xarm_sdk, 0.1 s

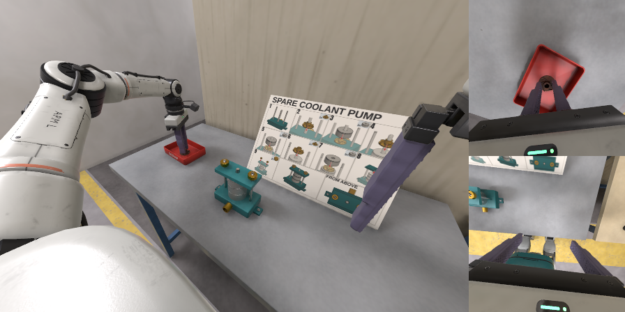R 318 -61 242, 0 0 -100, 0 -100 0, 128. L 464 618 28, 0 0 -100, -81 -58 0, 27. Base. Camera 138 56 407, 64 52 -57, 63 -78 0
right.set_servo_cartesian([318.1, -60.5, 242.3, -180.0, 0.0, 0.0])
right.set_gripper_position(850)
left.set_servo_cartesian([464.4, 618.0, 27.7, 179.8, -0.1, -54.3])
left.set_gripper_position(182)
base.move(0.0, 0.0, 0.0)

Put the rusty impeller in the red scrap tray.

left.set_servo_cartesian([464.2, 618.0, 27.7, 179.8, -0.1, -54.3])
left.set_gripper_position(238)
